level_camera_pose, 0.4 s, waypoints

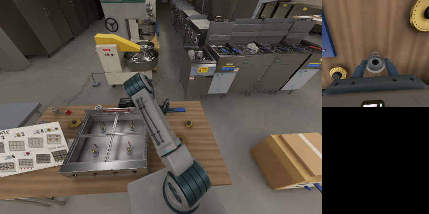R 14 799 593, -1 100 0, 10 1 -99, 55. Base. Head -21 46. Camera 855, 0 72 69, 100 0 0
R503700398499600500510501401055 B500500500 E500500

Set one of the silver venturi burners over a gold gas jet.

R503691398499600500514500401045
